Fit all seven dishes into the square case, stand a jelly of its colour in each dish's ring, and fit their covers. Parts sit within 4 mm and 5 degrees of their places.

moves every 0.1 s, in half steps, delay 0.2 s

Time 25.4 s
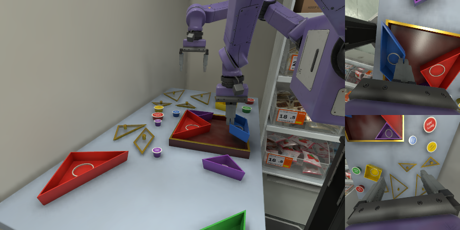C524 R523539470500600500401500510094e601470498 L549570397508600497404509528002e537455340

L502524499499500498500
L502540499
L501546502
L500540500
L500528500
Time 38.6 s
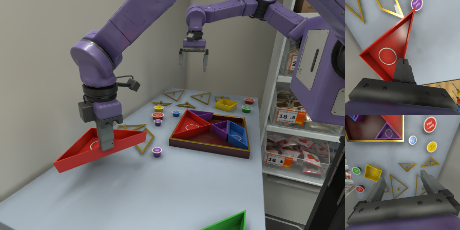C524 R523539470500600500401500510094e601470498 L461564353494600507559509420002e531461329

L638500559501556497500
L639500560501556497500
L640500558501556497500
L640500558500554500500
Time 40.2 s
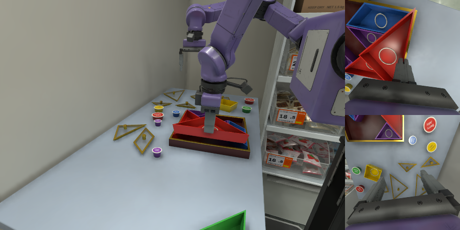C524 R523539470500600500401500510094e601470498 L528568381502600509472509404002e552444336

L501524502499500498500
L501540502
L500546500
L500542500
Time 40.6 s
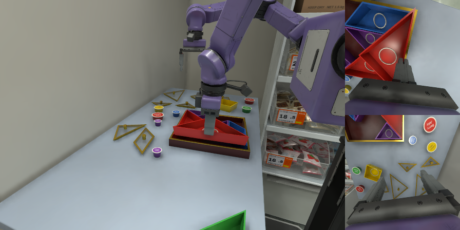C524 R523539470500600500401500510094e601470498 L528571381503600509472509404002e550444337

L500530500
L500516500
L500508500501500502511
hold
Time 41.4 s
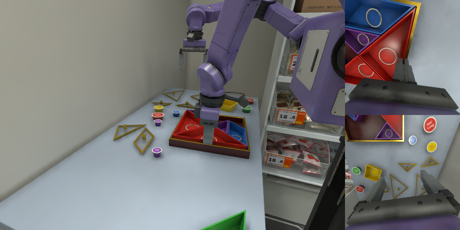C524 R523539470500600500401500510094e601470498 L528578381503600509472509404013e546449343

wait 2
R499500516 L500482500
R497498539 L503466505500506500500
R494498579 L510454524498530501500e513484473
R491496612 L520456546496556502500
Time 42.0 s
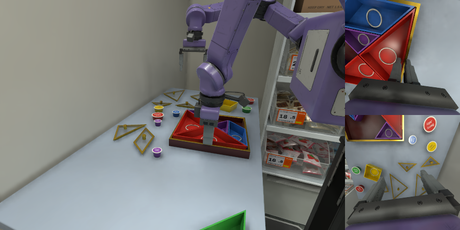C524 R523539471500600500401500510094e601470499 L528577381503600509472509404013e546448343

R486496639 L526468565496578502500
R484498653 L528484573496588502505
R486496656 L529496577496594502500
R487496654 L529500577497594504500
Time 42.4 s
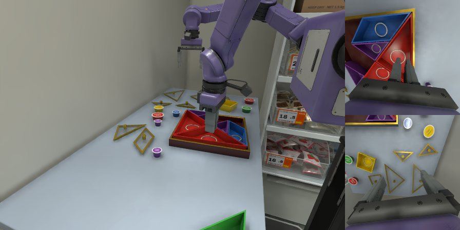C524 R521539487500600500401500510094e603472501 L531570387504600506448507415013e548446340

R489496639 L529500577498594505500
R491498621 L529500577500594504500e474534537
R493502586502500499500 L529500577500594504500e473536536
R494504556 L529500577500594504500e474540537
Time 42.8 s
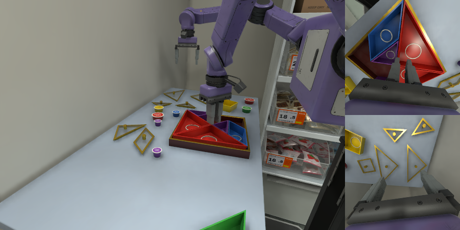C524 R519538515500600499401500510094e602476502 L536570402504600501408504461018e544451346

R495504527 L529500577500594504500
R497502513 L529500577502594504500
L530500579502594504500
L530500579503594505500
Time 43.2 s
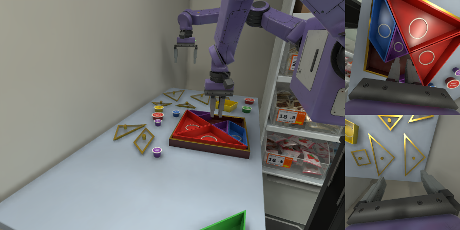C524 R518539525501600500401501510094e598479502 L541570415502600499401502517018e540457353

R500500500 L530500579504594504500
L530500579504592503500e484552539
R500500500 L528500580505592502500e483556538
L528500580505594502500e486558540
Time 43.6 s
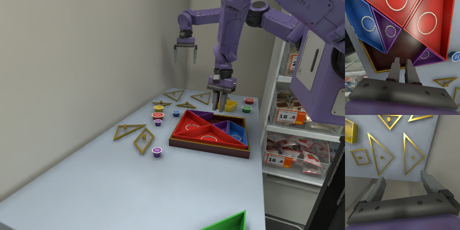C524 R518539526500600500401500510094e598479502 L546570429499600500426499567018e537465360

L530500579505594502500e494558541
L531500581505594502500e496560542
L533500580505594502500e501562542
L533498580506594499500e503566543
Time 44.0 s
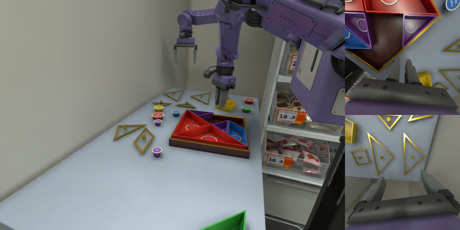C524 R518539526500600500401500510094e598479502 L551570443499600503473497596018e535474367

L532500578506594499500
L531500576506592499500
L528508571506584499500
L526514561504572498500
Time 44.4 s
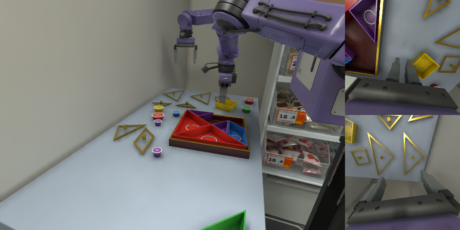C524 R518539526500600500401500510094e598479502 L557570456502600506528494596018e536486375

L519522542504550498500
L512524523502530499500
L504520509
L501512502
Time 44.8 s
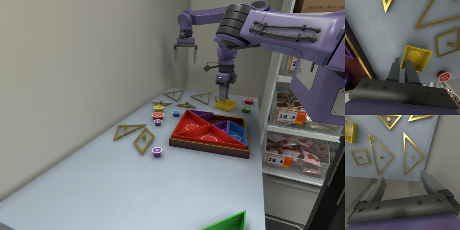C524 R518539526500600500401500510094e598479502 L561572466506600506563492577018e540495383

L500504500502502499500
L500502500
hold
hold
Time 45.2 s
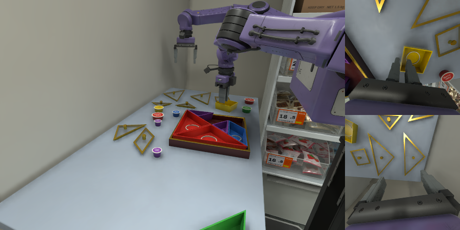C524 R518539526500600500401500510094e598479502 L561574467506600506566491575018e541497384

hold
L500516500
L503530501
L503540501e503526505
L503534501e502524504
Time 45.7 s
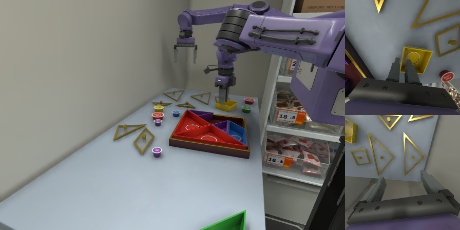C524 R518539526500600500401500510094e598479502 L561576467506600507566491575018e541498384

L500524500
hold
hold
L500500500501500502482
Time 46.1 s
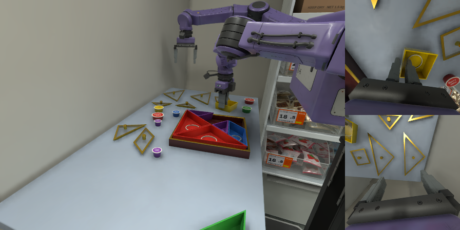C524 R518539526500600500401500510094e598479502 L561581467506600507566491575018e541502385

hold
hold
hold
hold
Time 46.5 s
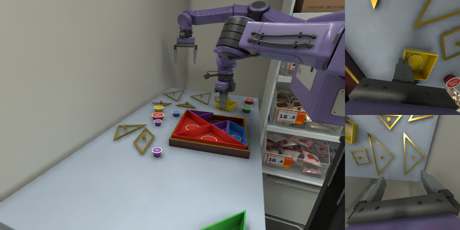C524 R518539526500600500401500510094e598479502 L561582467506600507566491575002e541502385

hold
L499484498
L499464498500498500500
L499430494500488500500
L496412487499472498500
L492424475500448500500e484436472
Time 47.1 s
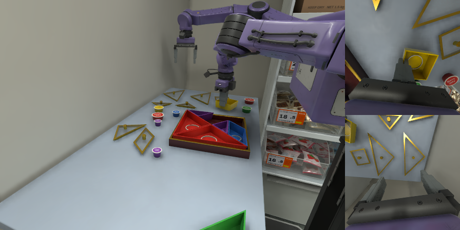C524 R518539526500600500401500510094e598479502 L561578467505600507566491575002e541500384

L487452464500428500500
L486480458500414500500
L483494457499410498500
L485498456499408498500
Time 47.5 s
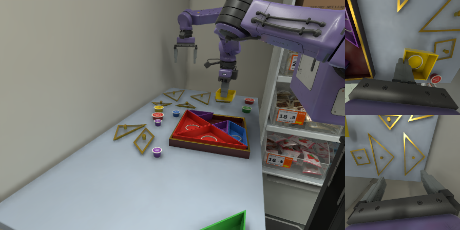C524 R518539526500600500401500510094e598479502 L560567463503600509539491592002e539490380

L485500456499408498500e506446477
L484500454500408500500e512446479
L484500454500408500500e515448481
L484498454500408500500
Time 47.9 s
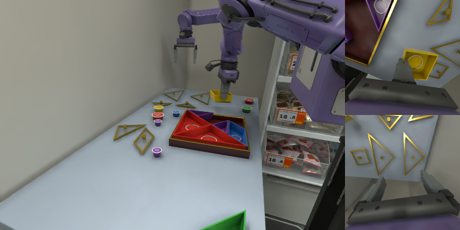C524 R518539526500600500401500510094e598479502 L557566455499600509486491599002e539480376

L484498454500408500500
L486498453500408500500
L486500453500410500500
L486500453500410500500e531458491
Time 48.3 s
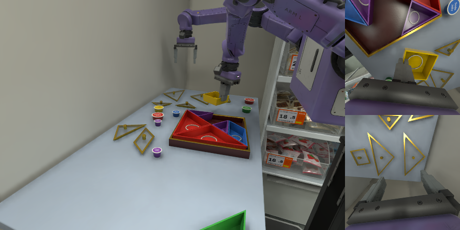C524 R518539526500600500401500510094e598479502 L554566447494600507436491577002e542470373

L486500453499410498500
L486498453499408498500
L486498453500408500500e527470491
L487498455498408501500e517476489
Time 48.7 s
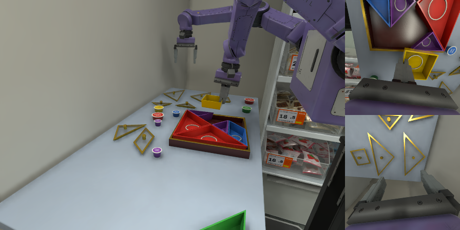C524 R518539526500600500401500510094e598479502 L552566439492600503406491533002e548462371

L487500455498412501500e517478489
L488504459500420500500e514482493
L489510465500432500500e505490493
L495514476500452500500e496500497
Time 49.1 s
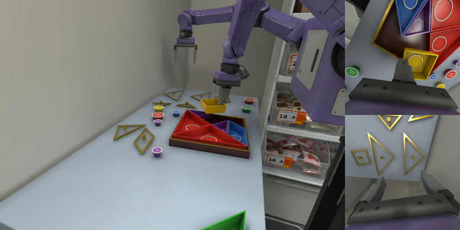C524 R518539526500600500401500510094e598479502 L550566432491600498402491480002e552457369

L495516485500470500500e495506503
L498514492500486500500
L498510496500494500500
hold
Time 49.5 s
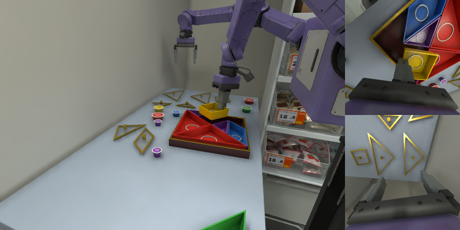C524 R518539526500600500401500510094e598479502 L549568428492600496411491455002e552456369

hold
hold
L502512499
L503524501e489518510
L503540501e478530513
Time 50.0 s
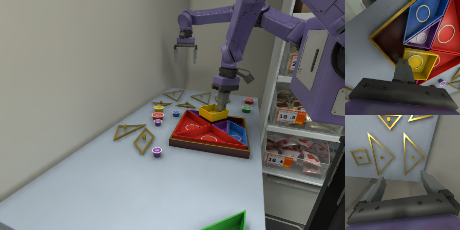C524 R518539526500600500401500510094e598479502 L548570427492600496413491452002e552457369

L500548500500498500500e470538512
L499542498e474534511
L499532498e479526508
L502516499e488514504
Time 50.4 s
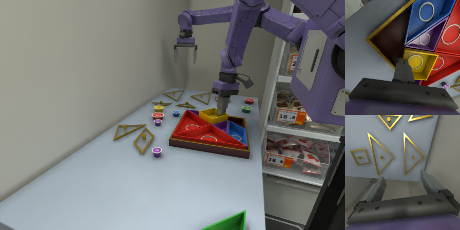C524 R518539526500600500401500510094e598479502 L549574428492600495413491452002e549461371

L502508499500500500511
hold
hold
hold
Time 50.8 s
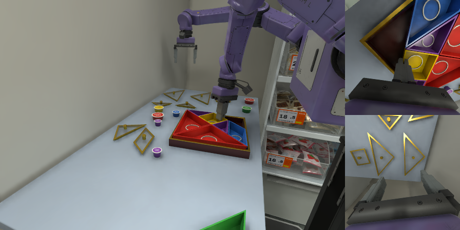C524 R518539526500600500401500510094e598479502 L549580427493600495413491452004e546464372

L500500500
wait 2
L500484500
L497468495500498500500
L489448470500490500500
L480442436500478500500
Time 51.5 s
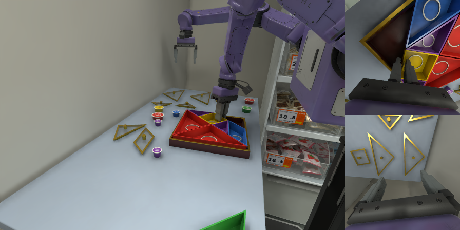C524 R518539526500600500401500510094e598479502 L549580427493600495413491452013e546464372

L468454400500464500500e499440418
L461474376500454500500e499446413
L457492360500450500500e501454412
L456498357500448500505e504458413
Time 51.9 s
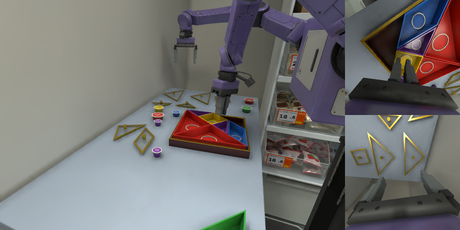C524 R518539526500600500401500510094e598479502 L546571419493600495418491443013e547456362

L456498357498448501500e507464411
L456498357498446501500
L456498357497446499500
L455500355499448498500
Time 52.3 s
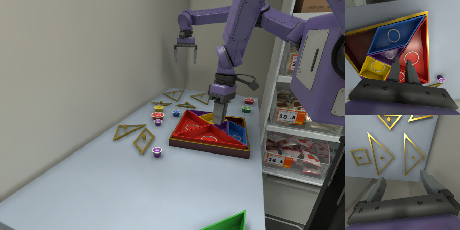C524 R518539526500600500401500510094e598479502 L538569395495600494439492421018e547449347

L455500355500448500500e515484412
L455500355498448501500e517488413
L456498357498446501500e519492417
L456498357497446499500e521496420
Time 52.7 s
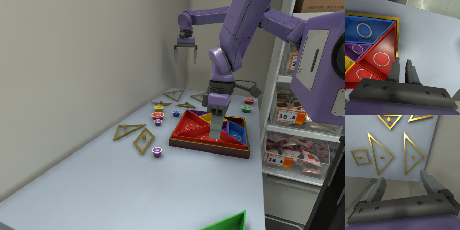C524 R518539526500600500401500510094e598479502 L530569371497600493466492406018e549445332

L456498357498448501500e524500423
L453500356498448501500e523504429
L453500356496448502500e523506433
L455500359496448500500
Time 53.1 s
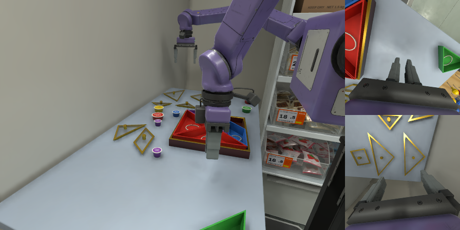C524 R518539526500600500401500510094e598479502 L523569347500600492497492400018e553444316

L461500372497454499500
L466500392497460499500
L476502420498472501500e502504490
L483504448496482502500e495500507
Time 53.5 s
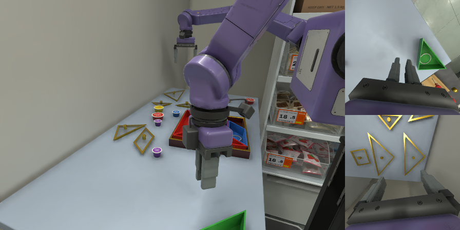C524 R518539525500600500401500510094e598479502 L516569327502600492523492403018e556445305

L490504471e493498513
L496502487498496501500e495500507
hold
hold
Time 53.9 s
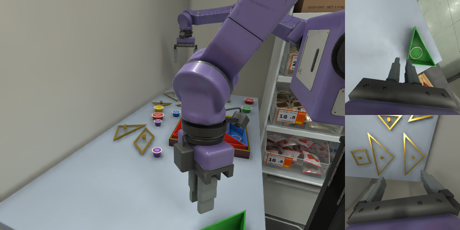C524 R518539525500600500401500510094e598479502 L512569313503600492539491408018e556446303

L499500498
hold
hold
B496500500
B488500500
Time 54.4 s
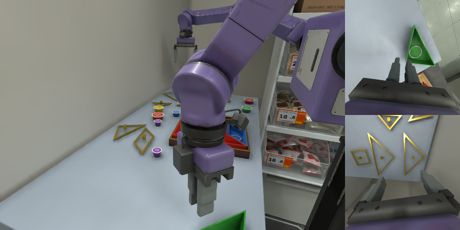C524 R518539525500600500401500510094e598479502 L512570312503600492539491408018e556446304

B480500500
B481500500
hold
hold
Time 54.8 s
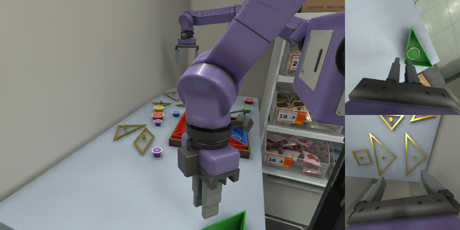C524 R520539525501600500401501510094e602479500 L514570312504600492539491408018e560446302

hold
hold
hold
hold
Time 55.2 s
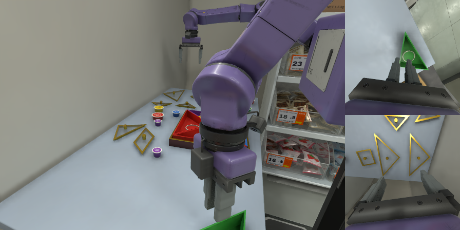C524 R524539523500600500401500510094e604479499 L518570310503600492539491408018e562446301

hold
hold
hold
hold
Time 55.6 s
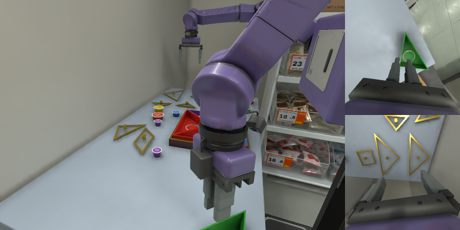C524 R525538523500600500401500510094e604479499 L518569310503600492539491408018e562446301

hold
L504510498
L504520498
L502526499
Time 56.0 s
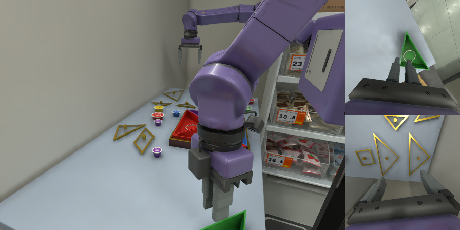C524 R524539523500600500401500510094e604479499 L518570310503600492539491408018e562446301

L502522499
L502514499
hold
L502502499
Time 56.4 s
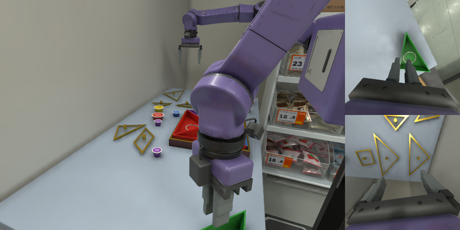C524 R524539523500600500401500510094e604479499 L518573310503600492539491408018e559447302

hold
hold
L499514503
L497526504
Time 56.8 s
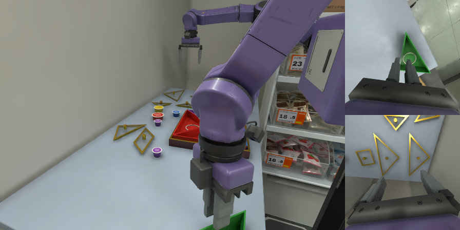C524 R524539523500600500401500510094e604479499 L518574310503600492539491408018e559448302

L497534504
L498530501
L500520500
hold
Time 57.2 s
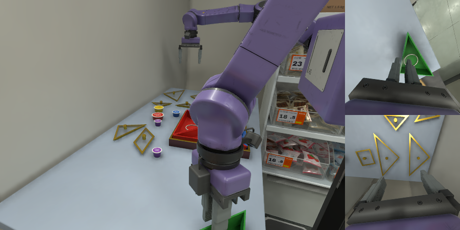C524 R524539523500600500401500510094e604479499 L518578310503600492539491408018e555449304

hold
L501500502500500500482
hold
L500500500
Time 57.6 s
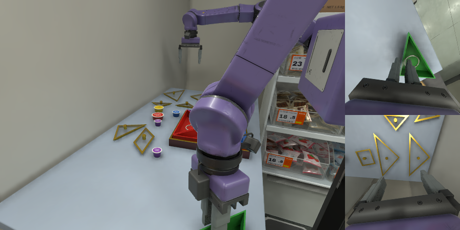C524 R524539523500600500401500510094e604479499 L518580310503600492539491408018e553451304

hold
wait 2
L500482500
L501462502
L504426516500508500500e564466484
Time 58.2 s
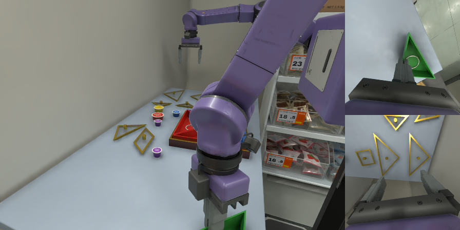C524 R524539523500600500401500510094e604479499 L518580310503600492539491408002e553450304

L507404537500518500500e576456496
L514416578500540500500e563460514
L524448615499560498500e529474532
L530480641499576498500e499488543
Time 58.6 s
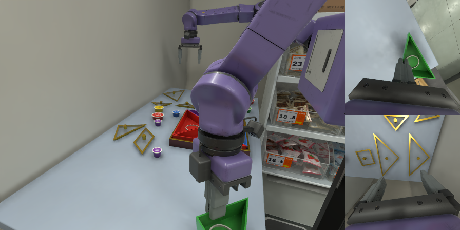C524 R524539523500600500401500510094e604479499 L518570312503600492536491407002e562446303

L531494652499580498500e483496546
L536498654502582499500e475500548
L544500652502584499500e470502553
L552500650502586499500e472504556
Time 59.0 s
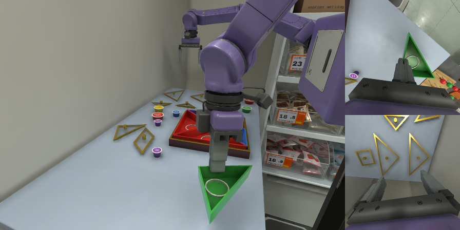C524 R524539523500600500401500510094e604479499 L523563334500600490498490401002e565442310

L560500649502586499500e472506561
L566500646502586499500e474508564
L573500642504586498500e476510568
L580500639504586498500e478514573
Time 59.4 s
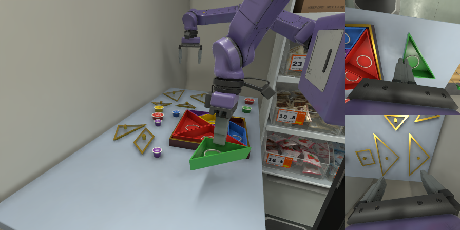C524 R524539523500600500401500510094e604479499 L531563359495599491450490414002e560442320

L585500636504586498500e482518576
L589500634502584499500e482522580
L592500635502584499500
L593500634502584499500
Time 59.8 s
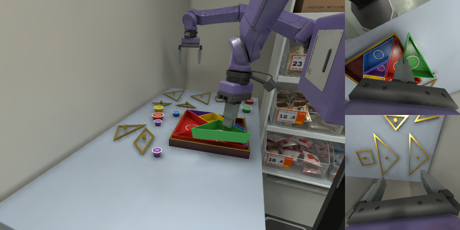C524 R524539523500600500401500510094e604479499 L544563383492600494415490449002e557444333

L592502631502584499500
L584508619501576497500e488542584
L570516601501566497500e488544575
L548522570504544498500e490538556
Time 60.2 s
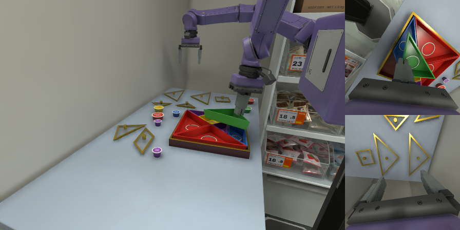C524 R524539523500600500401500510094e604479499 L559563405490600499401490496002e555448348

L527524540504526498500
L512518516
L505512506
hold
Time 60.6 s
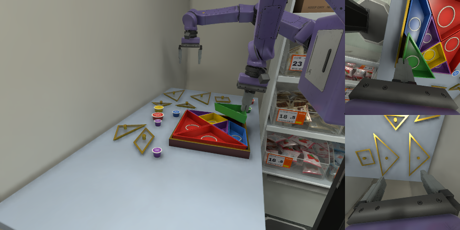C524 R524539523500600500401500510094e604479499 L568567419491600502404491526002e554455359

hold
hold
hold
L500512500
